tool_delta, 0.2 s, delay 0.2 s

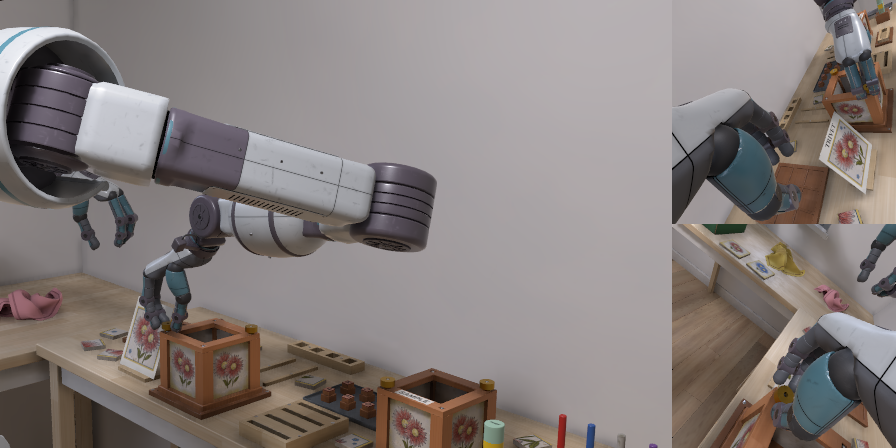R -318 499 1627, -1 100 2, -80 -2 60, 23, tips 20 38 152, 33 80 154, 8 82 154. L -492 386 1856, 17 99 -1, -98 17 8, 36, tips 22 -30 153, 34 -87 155, 9 -86 154. Base. Camera 652, 0 18 98, 100 -2 0

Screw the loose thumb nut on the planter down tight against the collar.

R498500499499502436502t501498501i501500500m501499501 L500500500500500500501t500500500i500501500m500500500 B500500500
